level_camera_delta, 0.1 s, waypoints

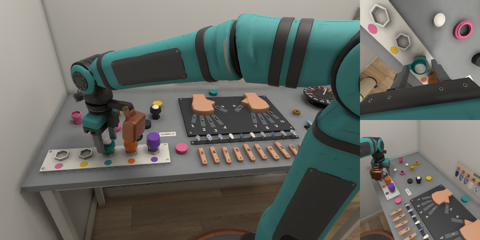R -199 471 518, 1 100 0, 30 0 95, 57. Camera 527, 3 59 81, 100 -5 0

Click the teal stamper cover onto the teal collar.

R500496500500500500500
